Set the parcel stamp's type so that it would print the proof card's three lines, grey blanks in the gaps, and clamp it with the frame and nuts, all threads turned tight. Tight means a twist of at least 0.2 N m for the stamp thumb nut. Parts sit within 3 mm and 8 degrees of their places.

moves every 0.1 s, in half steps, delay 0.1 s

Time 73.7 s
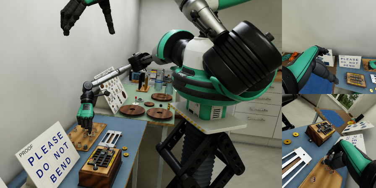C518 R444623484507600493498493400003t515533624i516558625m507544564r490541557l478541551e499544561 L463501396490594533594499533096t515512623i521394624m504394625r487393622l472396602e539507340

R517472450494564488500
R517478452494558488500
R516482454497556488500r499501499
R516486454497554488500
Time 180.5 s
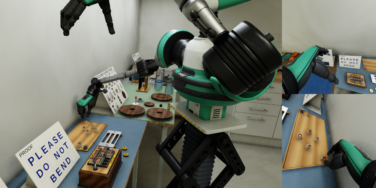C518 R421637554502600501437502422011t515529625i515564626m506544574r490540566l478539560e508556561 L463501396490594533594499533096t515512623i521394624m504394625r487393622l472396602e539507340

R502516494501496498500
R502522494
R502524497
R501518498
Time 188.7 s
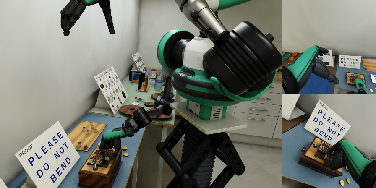C518 R473625437488599497403489522012t515529625i515565625m506546562r490543556l478542551e535594512 L463501396489594533594499533096t515512623i521394624m504394625r487393622l472396602e539507340

R488468511i500503501
R475464528500498497500i500500501
R454472555501494496500i500497500m500499504r500498502l500499501e474492538
R432486582502492494500i500496499m500497505r500499504l501498505e469486562
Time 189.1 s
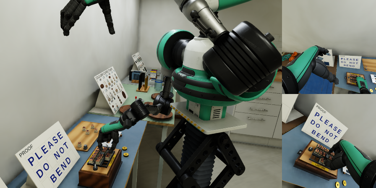C518 R469618442490599497403490521013t515529625i515569627m506545563r490543556l478542551e534594513 L463501396489594533594499533096t515512623i521394624m504394625r487393622l472396602e539507340

R418496596502490494500m500499508l500499503e471480572
R415498601502490494500i500498499m500500505r500499506l501498504e474476571
R415506601502490494500m500500503l500499504e475472567
R416522599504490495500i500499500m500500502r500499505l501499504e479470562
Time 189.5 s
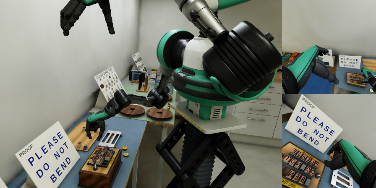C518 R452617462495600498401495513011t515529625i515565625m507544570r490540562l478539556e527590527 L463501396489594533594499533096t515512623i521394624m504394625r487393622l472396602e539507340

R422540591504492495500m500500502r500500502e483472553
R431558580501492496500m500500502r500500502e486478540
R442564566501492496500m500500502l500500501e488484528
R456560552501494496500m499500502
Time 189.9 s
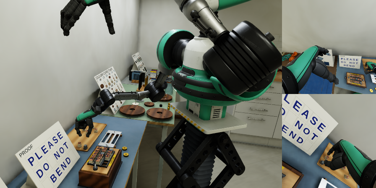C518 R436628481499600500400499506010t515529625i515565626m507543572r490540566l479539559e523584538 L463501396489594533594499534096t515512623i521394624m504394625r487393622l472396602e539507339

R469544536501496498500
R483528522
R491514511
R496506505500500500500
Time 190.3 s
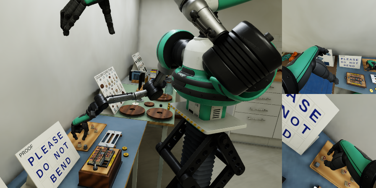C518 R430636488501600500400501504010t515529625i515565626m506543574r490540566l479539560e521583540 L463501396489594533594499533096t515512623i521394624m504394625r487393622l472396602e539507340

R499502502
hold
hold
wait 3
R500508497500498500500
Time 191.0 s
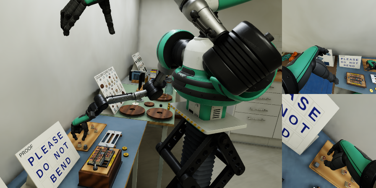C518 R430637489501600500400501504010t515529625i515565626m506543574r490540566l479539560e521582540 L463501396489594533594499533096t515512623i521394624m504394625r487393622l472396602e539507340

R498516493
R498520493
R500522497
R500520500
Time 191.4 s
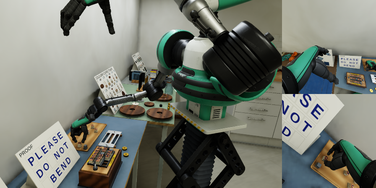C518 R430640488501600500400501503010t515529625i515565626m506543574r490540566l479539560e521583539 L463501396489594533594499533096t515512623i521394624m504394625r487393622l472396602e539507340

R500514500t500503500i500496500
Rt500506500i501494500
Ri501494500
Rt500505500i501494500
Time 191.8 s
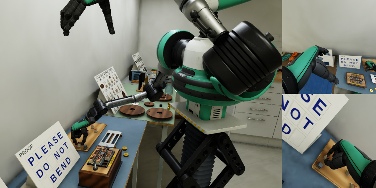C518 R429643488501600500400501503005t515532625i516561626m506543574r490540566l479539560e521584538 L463501396489594533594499533096t515512623i521394624m504394625r487393622l472396602e539507340

Rt500503499i500496499
Rt501507497i501492497m500500498r500500498l500500498
Rt502512496i502488495m501500497r500500497l501500497
hold
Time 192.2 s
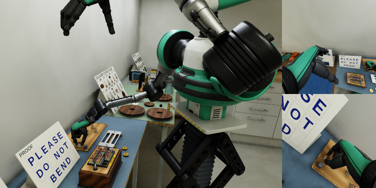C518 R429643488501600500400501503003t515533624i516558625m506543572r490540564l479539558e521584538 L463501396489594533594499533096t515512623i521394624m504394625r487393622l472396602e539507340

R500498500t501513496m500500497r500500497l501501497
R500484500m500500497r500500497
R500468500500496500500m500500497l501500498
R504452495502478501500m500500497r500500497l500500498
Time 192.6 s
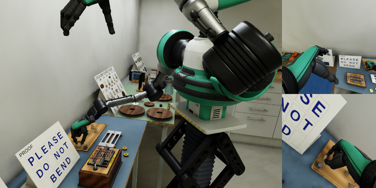C518 R429641488501600500400501502003t515534624i516559625m506544569r490540561l479540555e521584539 L463501396490594533594499533096t515512623i521394624m504394625r487393622l472396602e539507340

R510442487504460501500
R520442475507442501500m500500497r500501497l500500498
R528448461509428502500
R533452455509422502500m500500497r500501498l500501498
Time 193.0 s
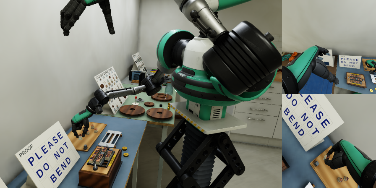C518 R433628483499600506407501462003t515534624i516559625m507544565r490541558l479540553e517575549 L463501396489594533594499533096t515512623i521394624m504394625r487393622l472396602e539507340

R536456452510420500500
R537460450511420499500
R537464450511422496500m500501499r499501499l500501499
R538470446512422494500
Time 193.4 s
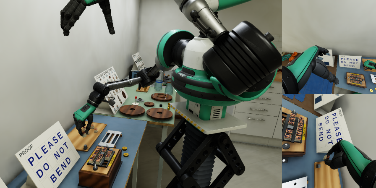C518 R440620474495599511438506421003t515534624i516559625m507544564r490541557l478541551e510568553 L463501396489594533594499533096t515512623i521394624m504394625r487393622l472396602e539507340

R539476444512422494500
R543482442513422493500r500502499
R545488441515422491500
R543494440514422488500
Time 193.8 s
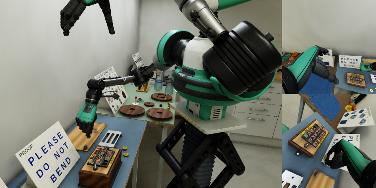C518 R449616463492598518492517402003t515534624i516559625m507545563r490543556l478541551e501566548 L463501396489594533594499533096t515512623i521394624m504394625r487393622l472396602e539507340

R543498440514424488500
R545500441517424488500
R543500442517424488500
R543498442518426487500
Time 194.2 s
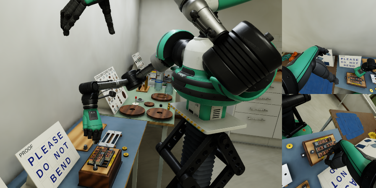C518 R459615449488596524554527420003t515534624i516559625m507545563r490543556l478541551e488568527 L463501396489594533594499534096t515512623i521394624m504394625r487393622l472396602e539507340

R545500441520426485500t502512496
R542500444518428484500
R540500447518434484500e479480399
R535504456516446487500e479468417
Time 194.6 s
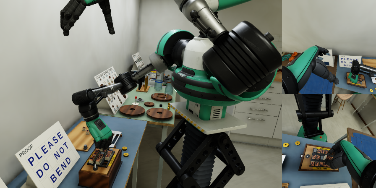C518 R467615438485594529587527458003t515534624i516559625m507545563r490543556l478541551e483566510 L463501396489594533594499534096t515512623i521394624m504394625r487393622l472396602e539507340

R527508466512458489500e481464437
R516512480506474492500e491478460
R507512491502488497500
R502508497
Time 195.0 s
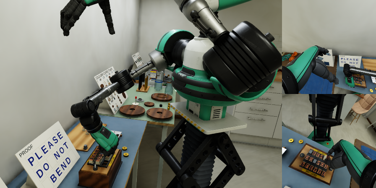C518 R472617432484593533596522486003t515534624i516559625m507545563r490543556l478541551e479560495 L463501396489594533594499533096t515512623i521394624m504394625r487393622l472396602e539507340

R501506498500500500500
hold
hold
hold
hold
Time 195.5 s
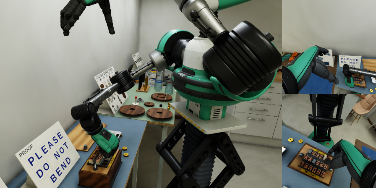C518 R472618432483593533597522486003t515534624i516559625m507545563r490543556l478541551e480561493 L463501396489594533594499533096t515512623i521394624m504394625r487393622l472396602e539507340

hold
R498508503499504502500
R498518503498506503500
R499520504
R499516502499502502500
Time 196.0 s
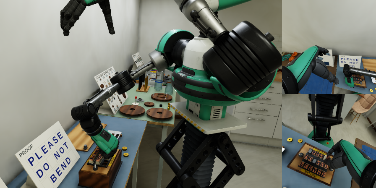C518 R471620432483593532596523484003t515534624i516559625m507545563r490543556l478541551e480561494 L463501396489594533594499533096t515512623i521394624m504394625r487393622l472396602e539507340

R499514502
R500512500
R504506495
R505502494497500500500
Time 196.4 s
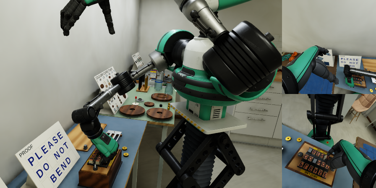C518 R471623432483593532596523483003t515534624i516559625m507545563r490543556l478541551e481562495 L463501396489594533594499533096t515512623i521394624m504394625r487393622l472396602e539507340

R503500500485500496500
R497500508475498490500
R496502512473498492500
R496504512477500494500
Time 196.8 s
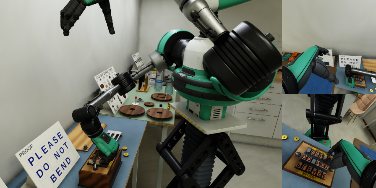C518 R472624432486596523596518481003t515534624i516559625m507545563r490543556l478541551e481564499 L463501396489594533594499533096t515512623i521394624m504394625r487393622l472396602e539507340

R497504508481500498500
R499504504489500501500
R499502502494500501500t502511497
hold
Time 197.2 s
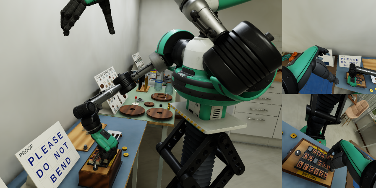C518 R471625433488599509597514479003t515534624i516559625m507545563r490543556l478541551e482565506 L463501396489594533594499533096t515512623i521394624m504394625r487393622l472396602e539507340

hold
hold
Rt501506498i501494498
Rt500500499i500499500
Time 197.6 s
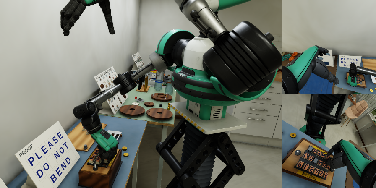C518 R471625433488599508597513479003t515534624i516559625m507545563r490543556l478541551e482566506 L463501396489594533594499533096t515512623i521394624m504394625r487393622l472396602e539507340

Rt500499500i500501500
Rt500498500i500501500
Rt500498500i500502499
Rt500497500i499502500
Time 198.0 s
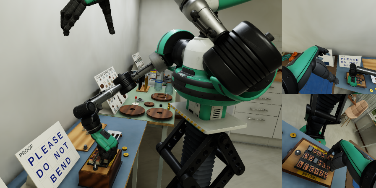C518 R471625433488599508597513479006t515532624i516561626m507545563r490543556l478541551e482566506 L463501396489594533594499533096t515512623i521394624m504394625r487393622l472396602e539507340

Ri499502500
Rt500496500
Rt500496501
R502500501
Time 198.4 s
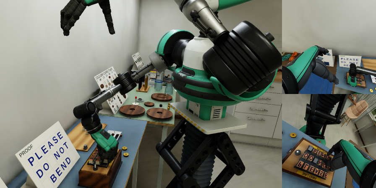C518 R471625433488599508597513479008t515532623i515563626m507545563r490543556l478541551e482566506 L463501396489594533594499533096t515512623i521394624m504394625r487393622l472396602e539507340

R503500500t500496501
R503498500
R503498500
R502498501
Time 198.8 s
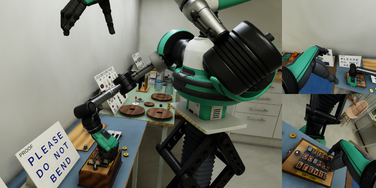C518 R472625433488599508597513479010t515529624i515563626m507545563r490543556l478541551e482566506 L463501396489594533594499533096t515512623i521394624m504394625r487393622l472396602e539507340

R502490501
R502480501
R495470506500506500500t500501500i500501500m500500502r500499502l500499501
R487466520497516500500r500498504l500499503
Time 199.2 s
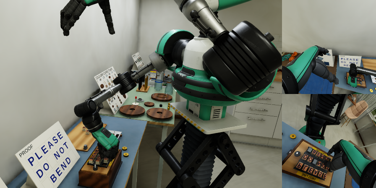C518 R472622433488599508597513479011t515528624i515563626m507545563r490543556l478541551e482565508 L463501396490594533594499533096t515512623i521394624m504394625r487393622l472396602e539507340

R473470540496530499500m500499507r500497505l501498506
R460484560494544498500m500499504r500499506
R450494573491552498500m500498505
R445498579491556498500m500499504r500501503l500500502e522486594
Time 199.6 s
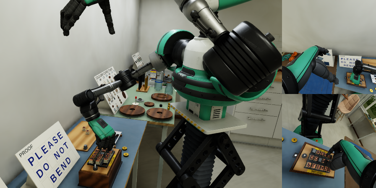C518 R467617441490599508590512459010t515529624i515565626m507544568r490540561l479539556e482564518 L463501396489594533594499533096t515512623i521394624m504394625r487393622l472396602e539507340

R445498579492558497500r500500502l500500502
R446498577492558497500r500500502
R446502577494556498500m499501502l500500502
R446508577494556498500r500499501
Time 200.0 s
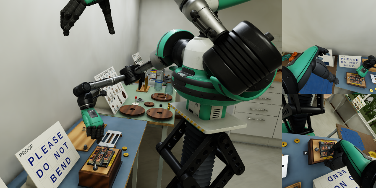C518 R455617458495600505565507424010t515529624i515565626m507542572r490541565l478539558e488561537 L463501396489594533594499533096t515512623i521394624m504394625r487393622l472396602e539507340

R449520574494558498500r500499501
R451534571495558496500l501500500
R457546560495554496500
R465556551497550498500
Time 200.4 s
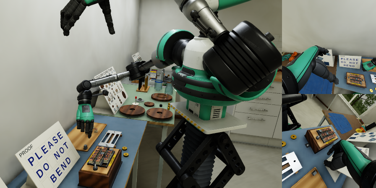C518 R445621474499600503527503404010t515529624i515565626m506543574r490540566l478539560e495558549 L463501396489594533594499533096t515512623i521394624m504394625r487393622l472396602e539507339

R474556538498544496500
R480550528500536497500
R488538518500526500500
R494524511500514500500
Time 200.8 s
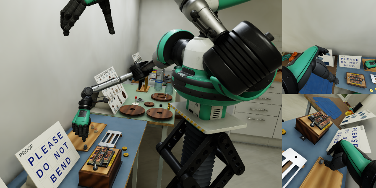C518 R438633482502600501494501400010t515529624i515565626m506543574r490540566l479539559e500560552 L463501396489594533594499533096t515512623i521394624m504394625r487393622l472396602e539507339

R496512505500506500500
R499506502
R499502502
R500500500
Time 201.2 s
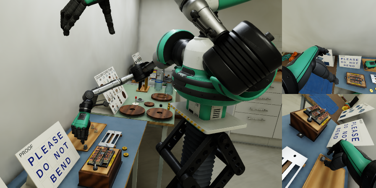C518 R437637484503600501487501401010t515529624i515565626m506543574r490540566l479539559e501561552 L463501396489594533594499533096t515512623i521394624m504394625r487393622l472396602e539507340

hold
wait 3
R503508500500502500500
R506518499
R507524498500502500500e500504497
